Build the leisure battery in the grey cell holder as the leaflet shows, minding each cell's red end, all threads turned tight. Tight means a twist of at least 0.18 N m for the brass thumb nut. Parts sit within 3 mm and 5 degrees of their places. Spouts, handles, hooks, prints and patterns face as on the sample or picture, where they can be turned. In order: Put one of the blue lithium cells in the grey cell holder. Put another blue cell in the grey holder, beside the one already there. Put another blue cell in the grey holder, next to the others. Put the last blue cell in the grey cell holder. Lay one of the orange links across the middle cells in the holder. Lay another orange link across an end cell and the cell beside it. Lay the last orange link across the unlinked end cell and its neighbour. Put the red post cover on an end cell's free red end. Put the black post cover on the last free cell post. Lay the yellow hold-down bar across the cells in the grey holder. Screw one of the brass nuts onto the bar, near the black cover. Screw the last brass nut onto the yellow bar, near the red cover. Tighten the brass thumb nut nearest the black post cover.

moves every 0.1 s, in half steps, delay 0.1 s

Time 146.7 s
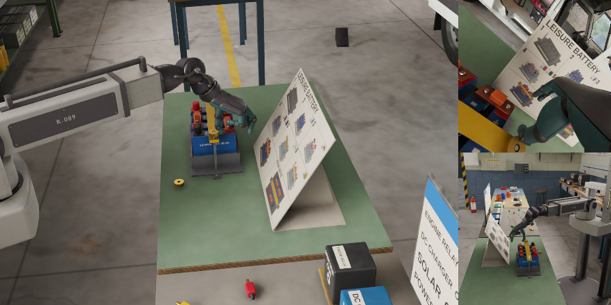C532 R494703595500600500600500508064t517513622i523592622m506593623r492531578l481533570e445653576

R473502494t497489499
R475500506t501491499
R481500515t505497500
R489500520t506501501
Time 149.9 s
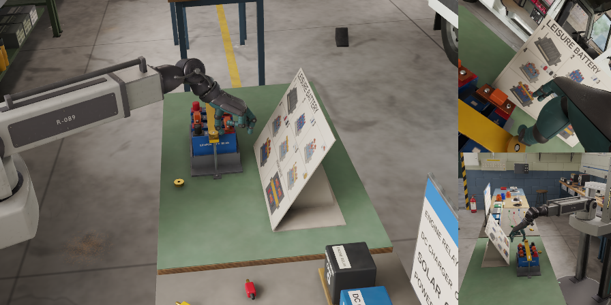C532 R494703595500600500600500508064t517513622i523592622m506593623r492531578l481533570e445653576

R473502494t497488500
R473500504t501489500
R473500514t503492500
R477502519t505495500
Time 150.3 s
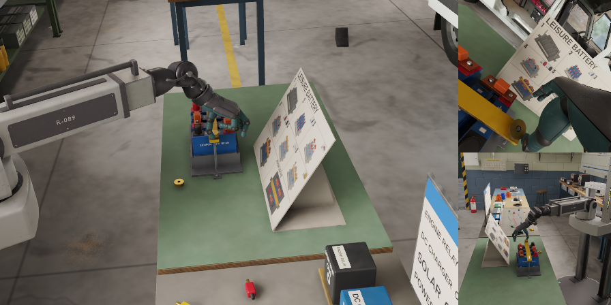C532 R488703593500600500600500509076t509501621i523592622m506593623r492531578l481533570e438653575

R486502512t505500500
Rt503503501
R502500500t502504501
hold
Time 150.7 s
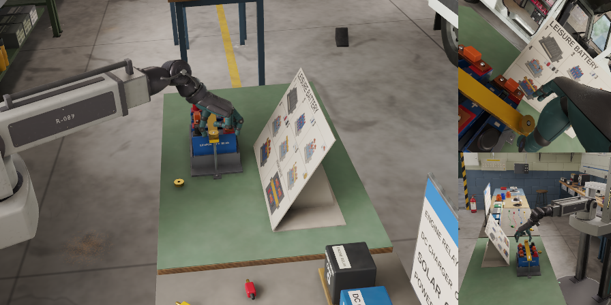C532 R485704596500600500600500508077t514500622i523592622m506593623r492531578l481533570e437653576

R504500501
R511500510
R519500519
R525500520
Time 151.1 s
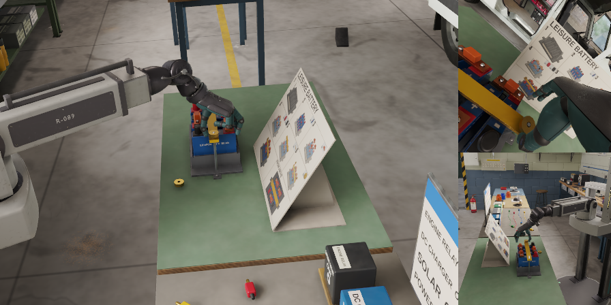C532 R486704597500600500600500509077t515501622i523592622m506593623r492531578l481533570e439653578

R528500515t500503500
R530500505t499505500
R531500495t497506499
R527500482t495506499
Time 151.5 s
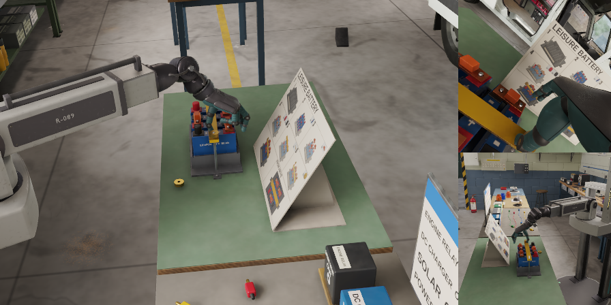C532 R491704600500600500600500508077t520500622i523592622m506593623r492531578l481533570e444653580

R519502473
R507502467t490502500
R495502467t488498500
R484502473t489493500
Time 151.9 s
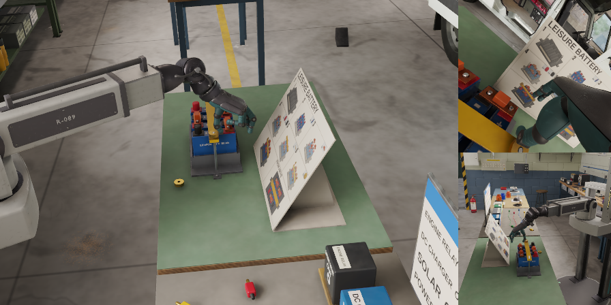C532 R494703596500600500600500508066t520511621i523592622m506593623r492531578l481533570e446653577

R477502482t493490500
R473502494t498490500
R475502506t501491500
R481502515t504495500
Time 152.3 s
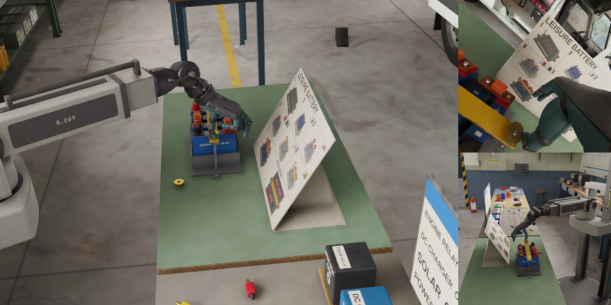C532 R489704593500600500600500508075t508503622i523592622m506593623r492531578l481533570e440654574

R489500520t505500500
R498500524t507502500
R506500525t506503500
R517500521t506504500
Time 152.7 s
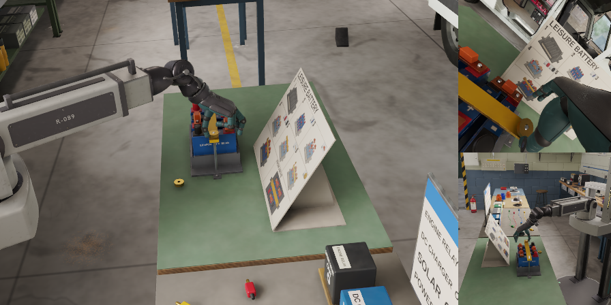C532 R486704597500600500600500509079t512499622i523592622m506593623r492531578l481533570e439654578

R526500514t504505500
R532502505t501505500
R531502495t499505500
R527500482t497504500
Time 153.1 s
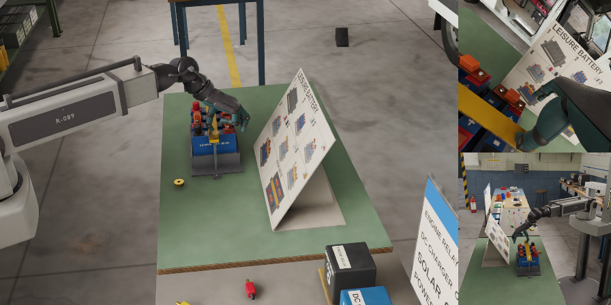C532 R491704600500600500600500508075t520502622i523592622m506593623r492531578l481533570e444654580

R520500475t494502500
R518496475t492500500
R516492476500498500500t490497500
R505478485500490500500t492495500
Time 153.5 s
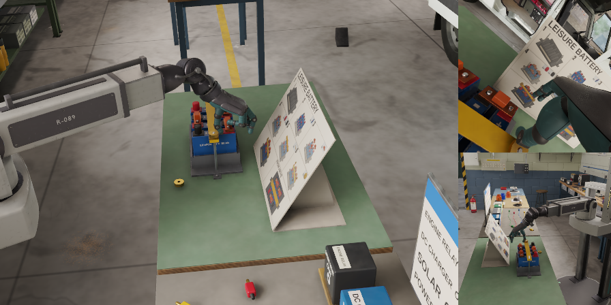C532 R495703596500600500600500508070t517507622i523592622m506593623r492531578l481533570e447653576

R491464491502480500500t498500500i500498500m500498500
R475462492502466500500t501505500i500495501m500494500
R461468490502452500500t502509500i500492501m500491500
R452476486504438501500t502510500i500490500m500490500
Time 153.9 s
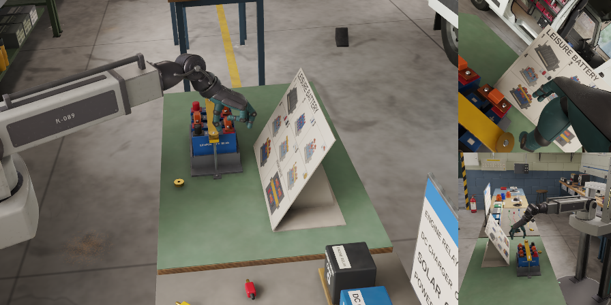C532 R492697594500600500597500526066t513507622i523589623m506589623r492531578l481533570e444647569

R446482485504430501500t501508500i500489500m500489500
R444490485504426501500t501506500i500491500m500495500
R444496485504426501500t500504500i500497500m500495500
R446506483504426499500t500498500m500499500
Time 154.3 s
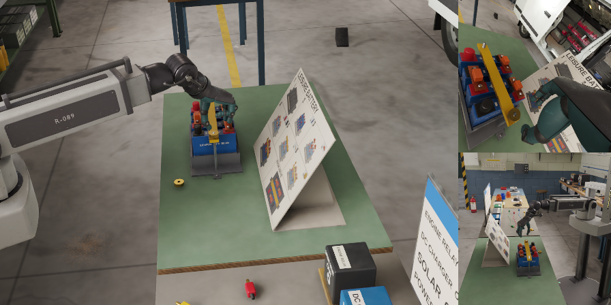C532 R482693591500600502577499564046t515516622i523577623m506578623r492531578l481533570e440646559

R448514486504426499500t500500499i500496500m500495500r500499498l501499499
R448524486502424498500t500497500i500498500m500499500r500500499l501500500
R450534484502424498500t500501500m500499500
R452544482500424498500
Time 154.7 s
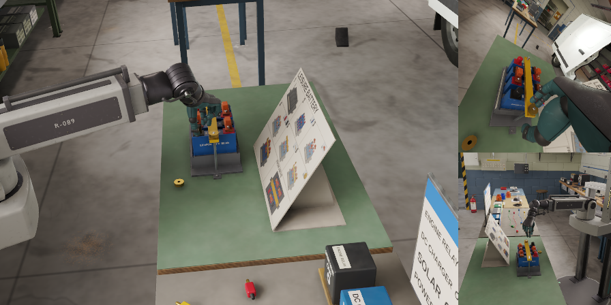C532 R469697588501600504527496596043t515516622i523574623m506575623r492531578l482532570e442650549

R456552481498426498500t501506499i500497499m500497499r500500499
R458560481496428499500t500501500i500501500m501500500r499500500l500500501
R461566480496430501500t500501500i500501500m500499500
R465566480496436501500t500500501m500501500
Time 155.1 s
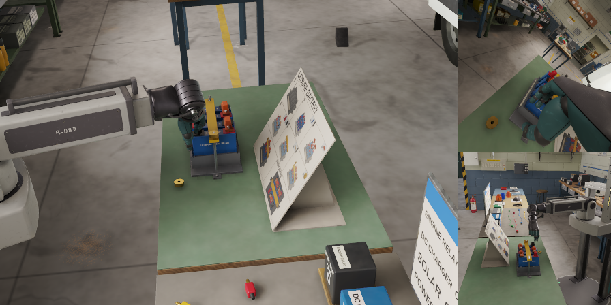C532 R459708584502600503475497597040t515519622i523574623m507574622r491531578l482532570e446659549

R471564481496442501500m500501500
R476558484496452501500t500501500
R482554487495462503500
R487546490495472503500
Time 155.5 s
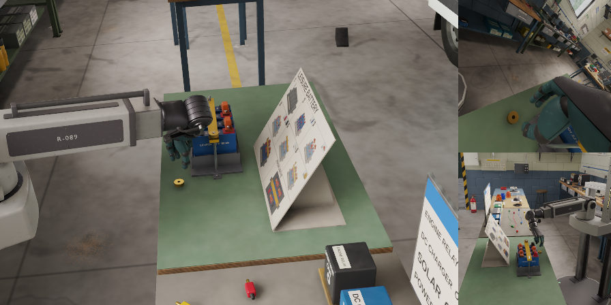C532 R453720581501600502440499580040t515520622i523575623m507575623r491531578l481532570e449668552

R493536495496482501500
R498520498498492500500
R500508498
hold
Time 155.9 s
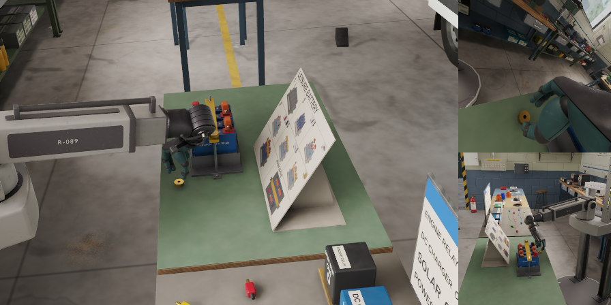C532 R451726580500600500432500573040t515520622i523575623m507575623r491531578l481532570e450672554

hold
R504516503
R504534503t500502500i500499500m500499500
R504540503t500505500i500495500m500496500
